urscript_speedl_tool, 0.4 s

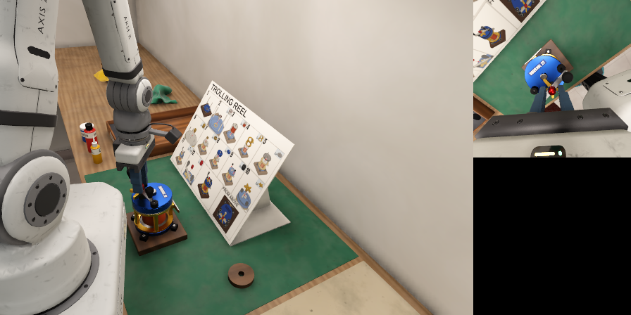R -188 490 603, 0 100 0, -10 0 -99, 24. Base. Camera 1450, 4 55 83, 100 -7 0

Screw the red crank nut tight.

speedl(in_tool([0.000, -0.001, -0.002, 0.00, 0.00, -2.09]), a=5)
rq_move(200)
set_base([0.000, 0.000, 0.000])
